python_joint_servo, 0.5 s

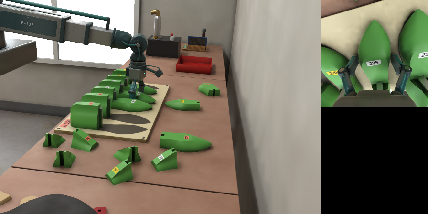R joints -8 82 71 71 0 -82 18, 638 87 20, 0 0 -100, -17 -98 0, 85. Torso joints 623. Camera 907 -1310 493, -11 94 -33, 99 14 5
arm.servo_j([-0.147, 1.429, 0.071, 0.071, 0.001, -1.431, 0.322])
arm.gripper.move(0.085)
torso.move(0.623)

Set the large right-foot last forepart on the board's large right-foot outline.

arm.servo_j([-0.134, 1.502, 0.069, 0.069, 0.001, -1.504, 0.309])
arm.gripper.move(0.096)
